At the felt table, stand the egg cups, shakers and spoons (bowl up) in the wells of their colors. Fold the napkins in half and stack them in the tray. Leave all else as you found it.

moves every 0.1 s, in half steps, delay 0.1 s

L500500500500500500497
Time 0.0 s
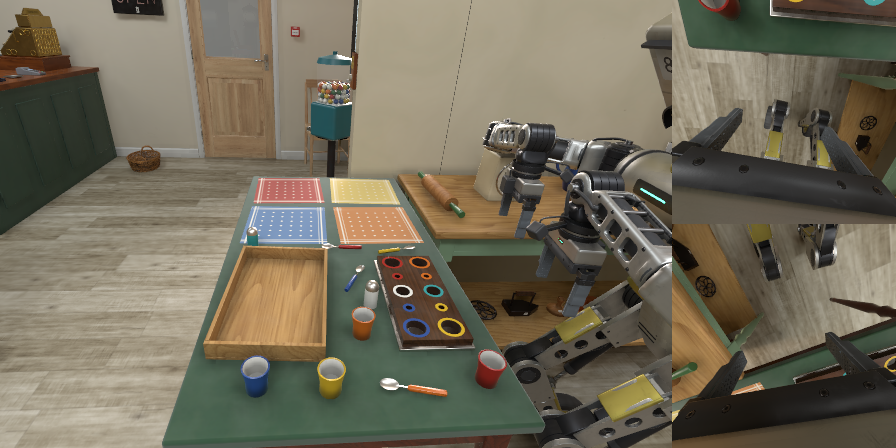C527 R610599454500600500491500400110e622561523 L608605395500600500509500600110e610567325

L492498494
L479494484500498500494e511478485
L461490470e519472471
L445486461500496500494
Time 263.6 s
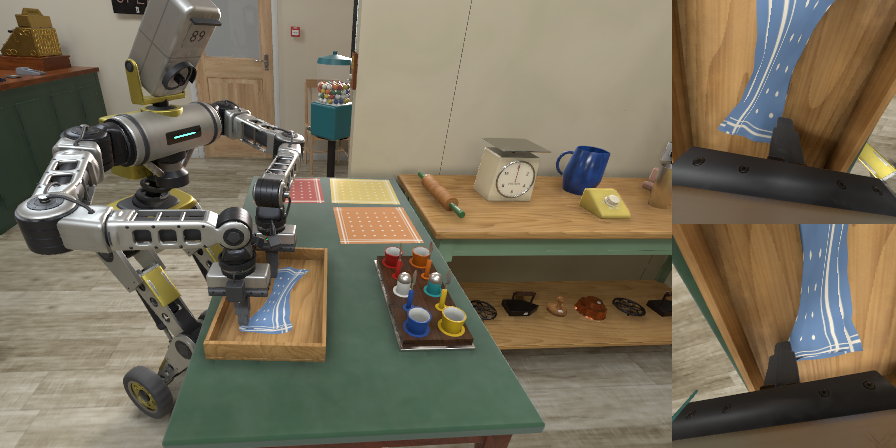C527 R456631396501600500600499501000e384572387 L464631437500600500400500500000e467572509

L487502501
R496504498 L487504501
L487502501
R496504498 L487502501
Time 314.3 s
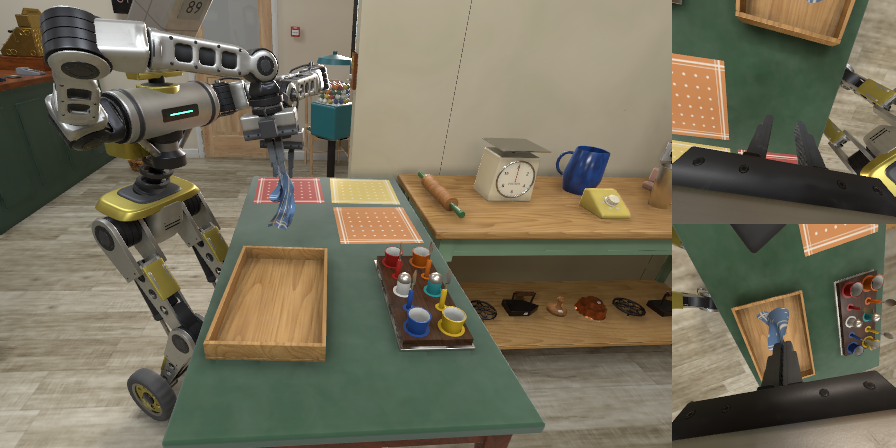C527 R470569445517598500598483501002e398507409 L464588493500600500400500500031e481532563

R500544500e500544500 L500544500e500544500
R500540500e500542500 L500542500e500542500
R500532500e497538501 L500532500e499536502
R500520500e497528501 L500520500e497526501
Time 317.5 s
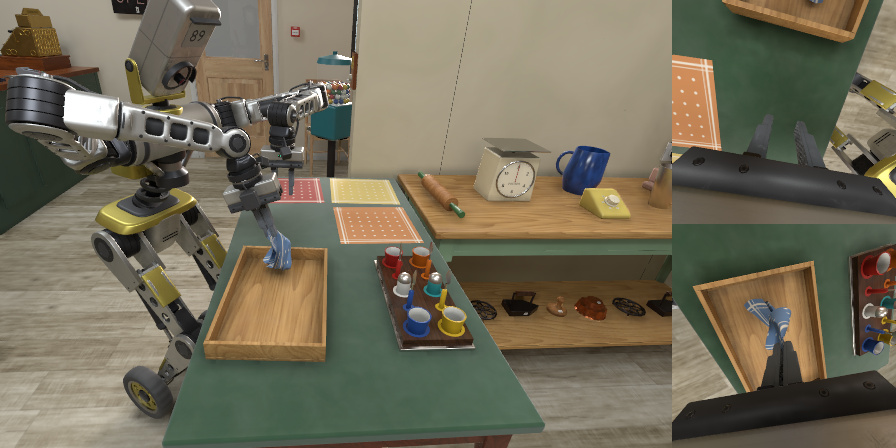C527 R466600430534594500594466501002e387528397 L464600493500600500400500500031e481545563

R498518471500500496500
R495518472498500495500
R495520472501500494500e479524482
R495520472501500494500e477534477
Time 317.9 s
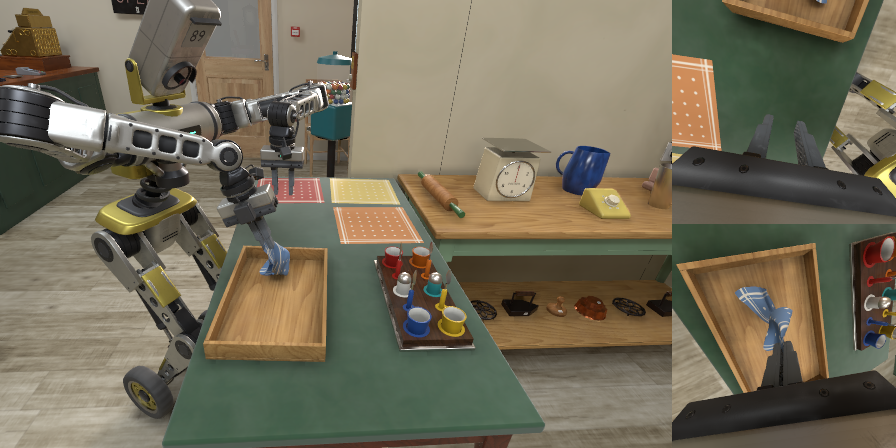C527 R465604424538593500593462501002e383531393 L464600493500600500400500500031e481545563

R498520471501500494500e478532480
R498520471501500494500
R497520472501500494500
R495522472498500495500e480526485
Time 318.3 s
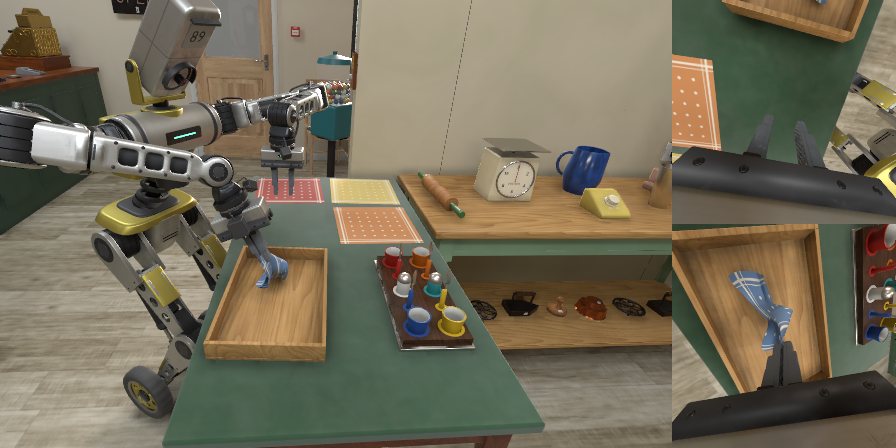C527 R464608418542591501591458500002e379538389 L464600493500600500400500500031e481545563

R495522472498500495500e479532484
R495522472501500494500e478530486
R497520472501500494500
R497520472501500494500
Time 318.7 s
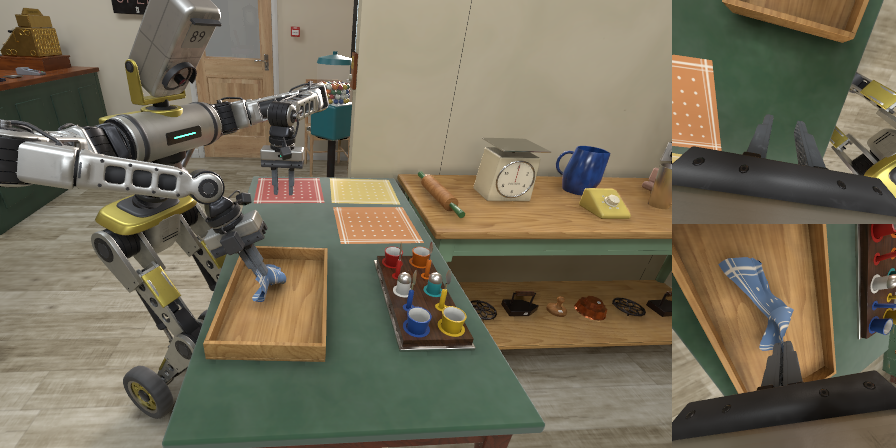C527 R463613412546589501589454501002e374544386 L464600493500600500400500500031e481545563

R497522472501500494500
R495522472500502496500
R495520472500500496500
R497522472500500496500
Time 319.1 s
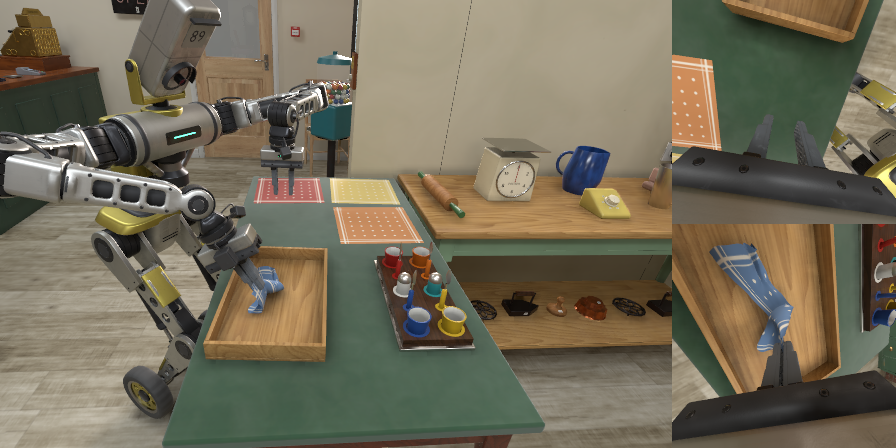C527 R462618406549587500587451500002e371547384 L464600493500600500400500500031e481545563

R497522472500500496500e483528493
R497520472e485528494
R496520470499500497500
R497520472
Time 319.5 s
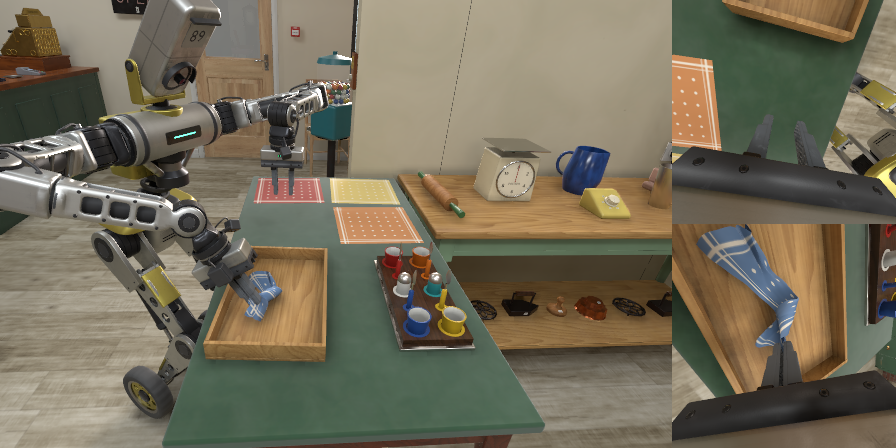C527 R462622401551586501586449501002e367552383 L464600493500600500400500500031e481545563

R498518475499500497500
R499514478
R496512483501500498500
R498508488
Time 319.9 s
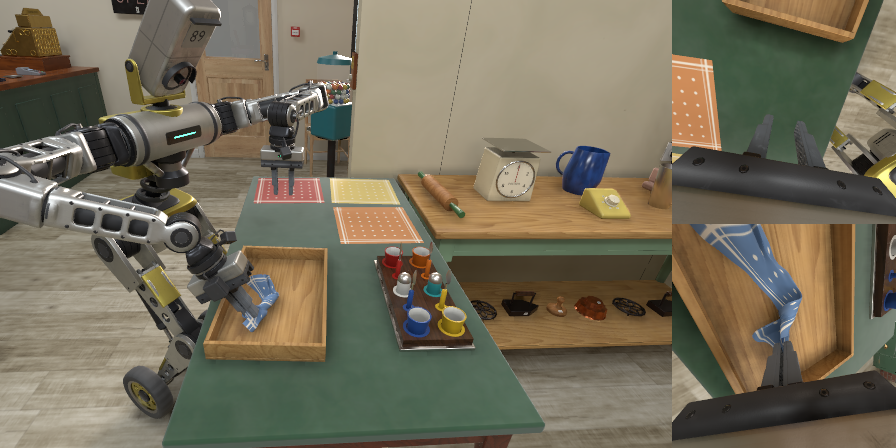C527 R461626395552585500585448501002e366555383 L464600493500600500400500500031e481545563

hold
hold
R500500500
hold
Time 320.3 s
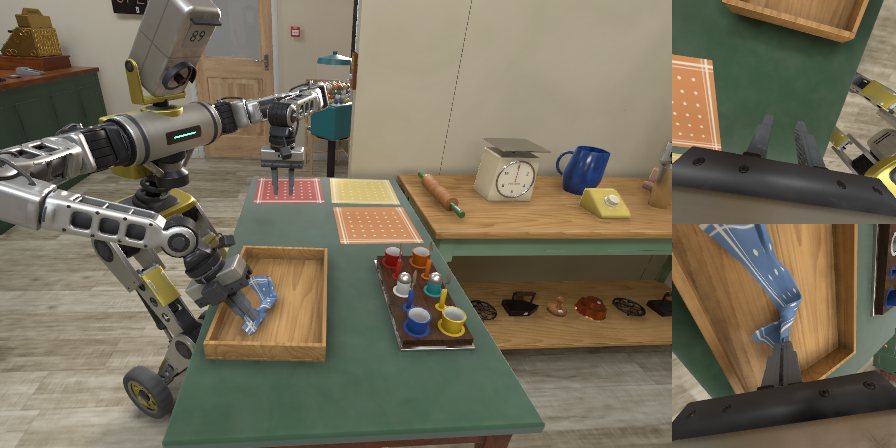C527 R461627394553585501585447501002e365555382 L464600493500600500400500500031e481545563

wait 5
R503494499
R507486499501500498500
R512478497
R515474496499500497500
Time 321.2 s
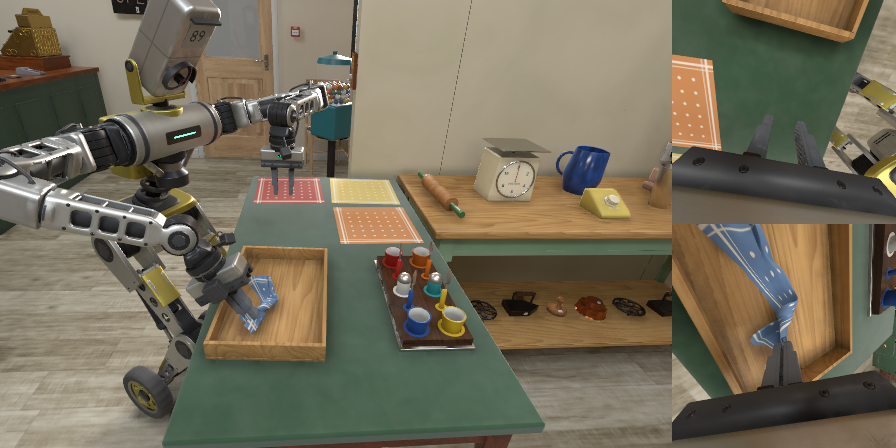C527 R462625393553585501585447501002e365555382 L464600493500600500400500500031e481545563

R517472496
R519472497499500497500
R521474496500500496500
R524478495
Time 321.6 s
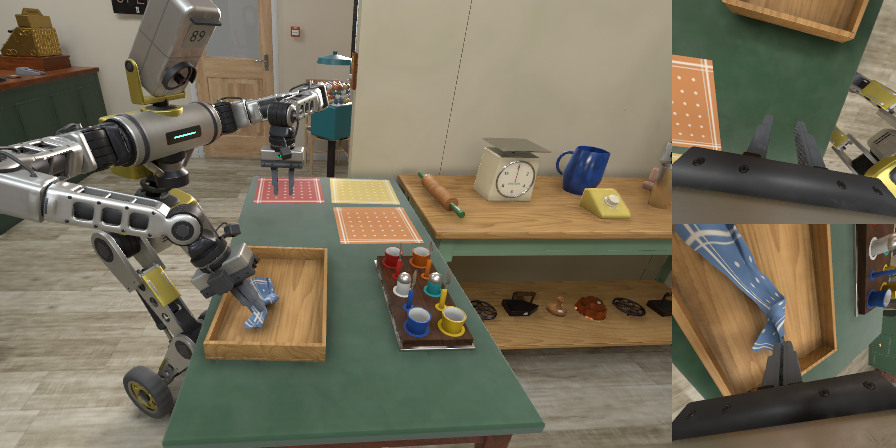C527 R466619393555584500584445501002e367553383 L464600493500600500400500500031e481545563

R526480496500500496500
R528480497
R529480498500500496500
R529482499500500496500
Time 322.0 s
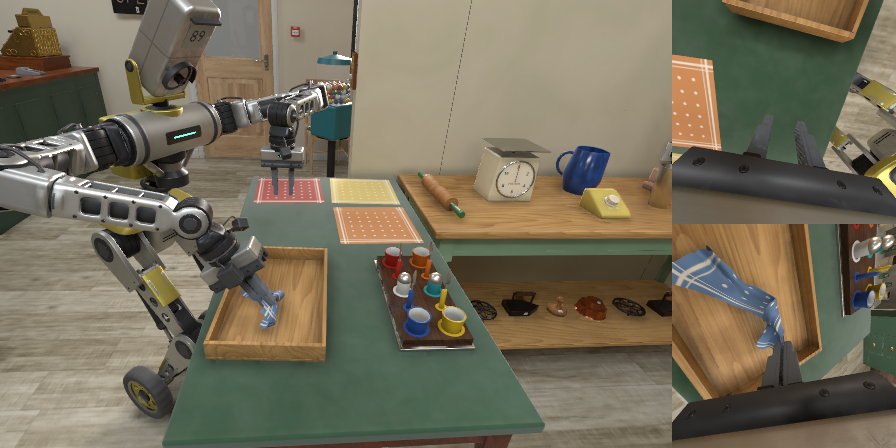C527 R471614392557582500582443501002e370552383 L464600493500600500400500500031e481545563

R525486498
R520486498502500496500
R516490498
R512494498
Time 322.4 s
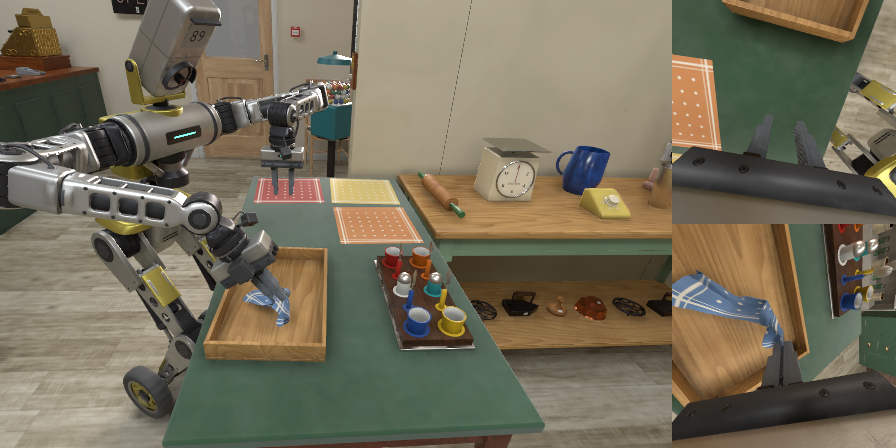C527 R476611391559581501581441501002e374552384 L464600493500600500400500500031e481545563

hold
hold
hold
hold
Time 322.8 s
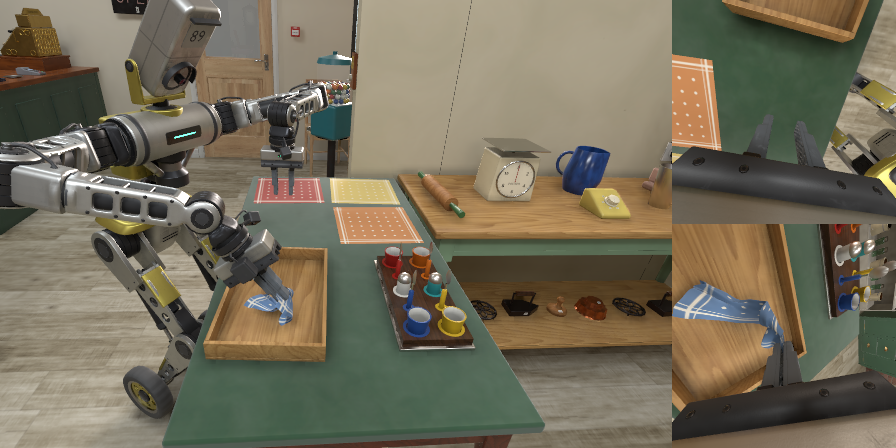C527 R477611391559581501581441501002e375552384 L464600493500600500400500500031e481545563

hold
R500498500
hold
R500496500e499486502 L500496500
R500486500e501478503 L500486500e500486500
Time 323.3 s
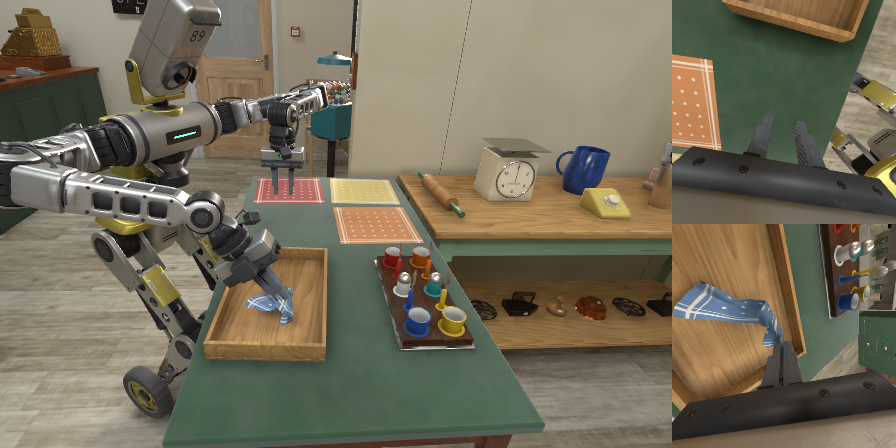C527 R477611391559581501581441501002e375551384 L464600493500600500400500500031e481545563

R500472500e500470500 L500472500e500472500
R500460500e500462500 L500460500e500460500
R501450498e498456499 L500450500e500456500
R500446500e498454499 L500446500e499452502
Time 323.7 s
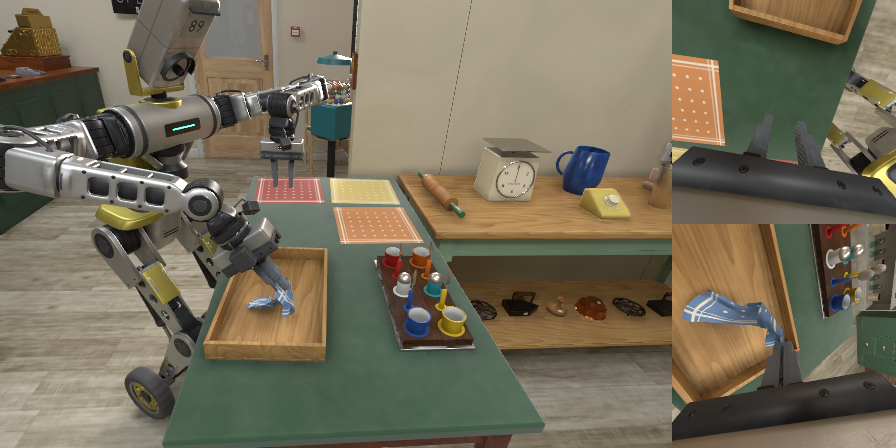C527 R477604391559581501581441501002e375545385 L464593493500600500400500500031e481540563

R500452500e498454499 L500452500e499454502
R500458500e500456500 L500458500e500458500
R500456500e500458500 L500458500e500458500
R500456500e500458500 L500456500e500456500
